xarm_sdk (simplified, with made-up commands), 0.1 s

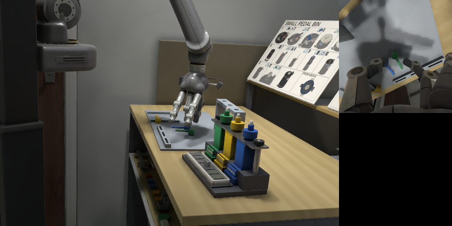R 485 -219 893, -3 -2 -100, -91 -41 3, 42, tips 0 -35 176, 30 125 157, 0 31 178, -30 124 158. Base. Camera -450 -1146 1234, 64 73 -24, 76 -65 6
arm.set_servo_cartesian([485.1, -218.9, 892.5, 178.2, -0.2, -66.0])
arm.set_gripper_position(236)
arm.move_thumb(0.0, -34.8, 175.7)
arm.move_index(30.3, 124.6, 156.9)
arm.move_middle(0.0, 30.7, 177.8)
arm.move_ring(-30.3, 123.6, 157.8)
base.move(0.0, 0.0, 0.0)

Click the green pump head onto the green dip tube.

arm.set_servo_cartesian([485.2, -218.9, 871.4, 178.3, -0.2, -66.0])
arm.set_gripper_position(173)
arm.move_thumb(0.0, -28.8, 174.7)
arm.move_index(30.3, 121.6, 158.9)
arm.move_middle(0.0, 21.7, 175.8)
arm.move_ring(-30.3, 121.6, 158.8)
base.move(-0.1, 0.0, 0.0)
